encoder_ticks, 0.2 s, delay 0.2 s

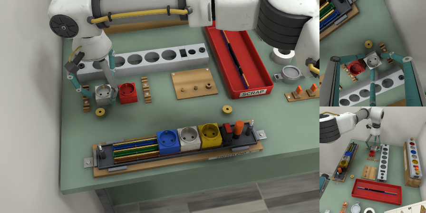R joints 107 -4 -103 69 104 -81 47, 654 152 27, 0 0 -100, 92 40 0, 58, tips 0 -36 199, 31 18 200, -31 17 199. Torso joints 243. Camera 125 138 645, 58 -14 -80, -27 -96 -2
3271,2007,880,2831,3227,1124,2581,58,0,-36,199,31,18,200,-31,17,199,243

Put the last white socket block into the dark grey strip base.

3270,2008,880,2831,3226,1124,2574,45,0,-29,199,24,14,200,-27,15,199,243
